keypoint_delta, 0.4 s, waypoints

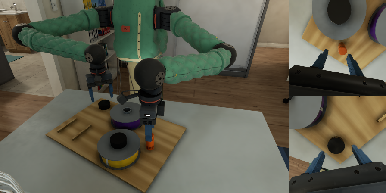R -215 469 773, 0 100 0, -91 0 -42, 80. L 8 429 480, 0 100 -1, 16 1 99, 55. Camera 534, -1 52 85, 100 2 0

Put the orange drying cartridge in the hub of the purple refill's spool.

R500500500 L500500515499500502499501502
